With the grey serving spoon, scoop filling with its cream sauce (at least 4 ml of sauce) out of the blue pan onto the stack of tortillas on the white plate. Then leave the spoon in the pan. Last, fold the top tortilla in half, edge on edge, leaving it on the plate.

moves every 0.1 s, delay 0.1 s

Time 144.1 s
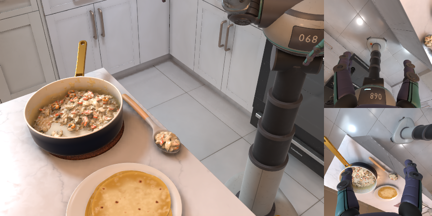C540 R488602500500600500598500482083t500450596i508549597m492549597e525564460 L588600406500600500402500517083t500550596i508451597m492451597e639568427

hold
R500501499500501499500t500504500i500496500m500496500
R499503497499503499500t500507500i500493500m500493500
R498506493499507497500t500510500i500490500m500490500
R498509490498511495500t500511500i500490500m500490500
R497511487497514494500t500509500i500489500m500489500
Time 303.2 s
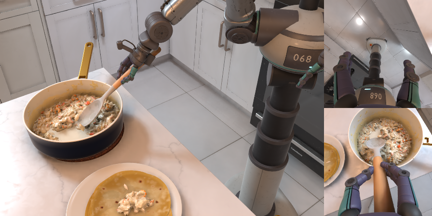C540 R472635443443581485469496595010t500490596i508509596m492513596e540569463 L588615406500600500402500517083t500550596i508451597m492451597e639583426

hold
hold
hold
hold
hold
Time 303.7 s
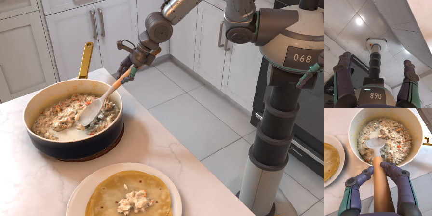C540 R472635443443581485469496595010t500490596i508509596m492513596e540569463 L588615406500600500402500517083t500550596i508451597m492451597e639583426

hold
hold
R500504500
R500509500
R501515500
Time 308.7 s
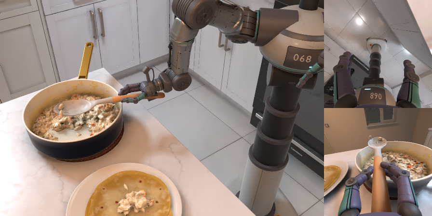C540 R471651442409513462462502592011t500489596i508509596m492513596e518590455 L588615406500600500402500517083t500550596i508451597m492451597e639583426

hold
hold
hold
hold
hold
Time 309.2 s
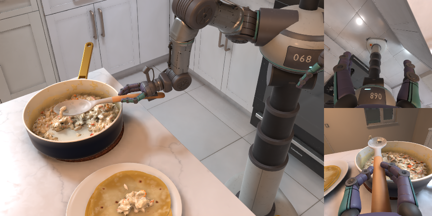C540 R471651442409513462462502592011t500489596i508509596m492513596e518590455 L588615406500600500402500517083t500550596i508451597m492451597e639583426

hold
hold
hold
hold
hold
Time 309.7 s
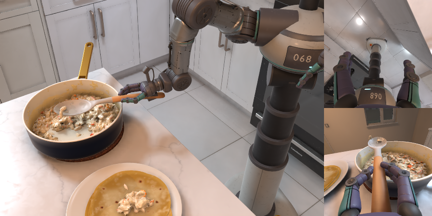C540 R471651442409513462462502592011t500489596i508509596m492513596e518590455 L588615406500600500402500517083t500550596i508451597m492451597e639583426

hold
hold
hold
hold
Rt500520489i500488495m500483492
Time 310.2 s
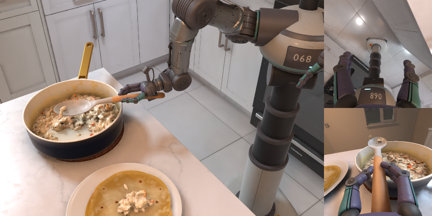C540 R471651442409513462462502592011t500489596i508509596m492513596e518590455 L588615406500600500402500517083t500550596i508451597m492451597e639583426

hold
hold
hold
hold
hold
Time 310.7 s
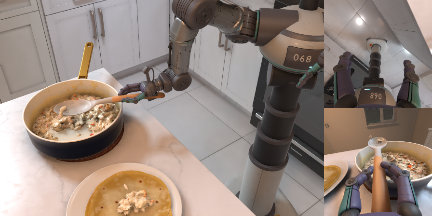C540 R471651442409513462462502592011t500489596i508509596m492513596e518590455 L588615406500600500402500517083t500550596i508451597m492451597e639583426

hold
hold
hold
hold
hold
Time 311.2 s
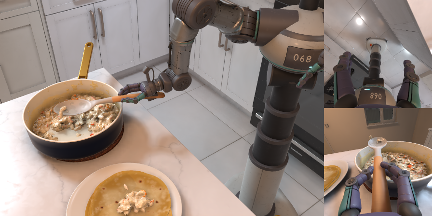C540 R471651442409513462462502592011t500489596i508509596m492513596e518590455 L588615406500600500402500517083t500550596i508451597m492451597e639583426

hold
hold
hold
hold
hold
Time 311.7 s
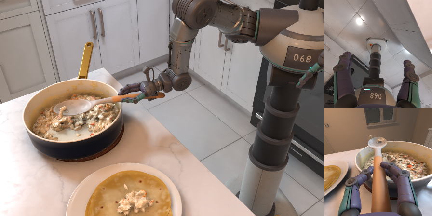C540 R471651442409513462462502592011t500489596i508509596m492513596e518590455 L588615406500600500402500517083t500550596i508451597m492451597e639583426

hold
hold
hold
hold
hold
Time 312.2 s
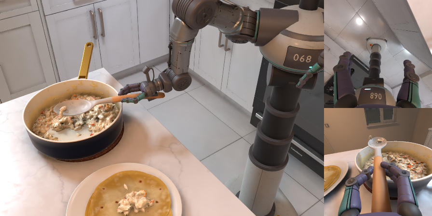C540 R471651442409513462462502592011t500489596i508509596m492513596e518590455 L588615406500600500402500517083t500550596i508451597m492451597e639583426

hold
hold
hold
hold
hold
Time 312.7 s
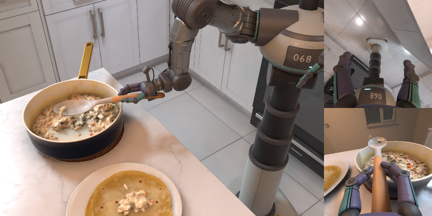C540 R471651442409513462462502592011t500489596i508509596m492513596e518590455 L588615406500600500402500517083t500550596i508451597m492451597e639583426

hold
hold
hold
hold
hold
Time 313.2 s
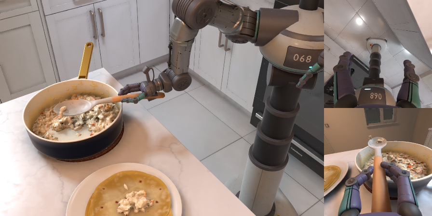C540 R471651442409513462462502592011t500489596i508509596m492513596e518590455 L588615406500600500402500517083t500550596i508451597m492451597e639583426

hold
hold
hold
hold
hold
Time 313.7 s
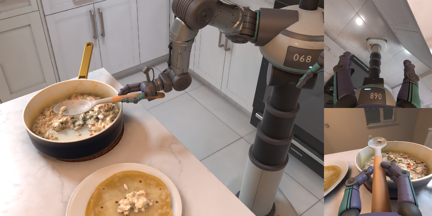C540 R471651442409513462462502592011t500489596i508509596m492513596e518590455 L588615406500600500402500517083t500550596i508451597m492451597e639583426

hold
hold
hold
hold
hold
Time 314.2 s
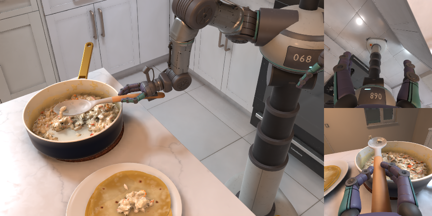C540 R471651442409513462462502592011t500489596i508509596m492513596e518590455 L588615406500600500402500517083t500550596i508451597m492451597e639583426

hold
hold
hold
hold
hold
